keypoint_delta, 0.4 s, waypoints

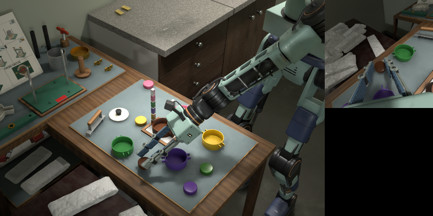R -48 886 801, -73 63 -27, -34 0 94, 38. Base. Camera 955, 0 65 76, 100 0 0

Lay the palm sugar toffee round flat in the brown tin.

R619465598529499471509499451
